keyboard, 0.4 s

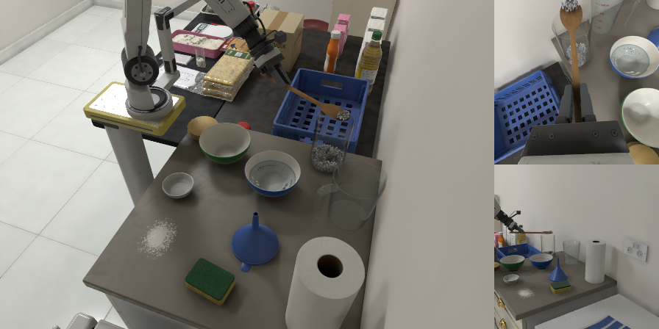R 103 569 861, 57 63 -52, -68 1 -73, 11. Camera 769, 0 72 69, 100 0 0

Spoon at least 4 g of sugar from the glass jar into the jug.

> d17 s44 i1 e5 l1 x11
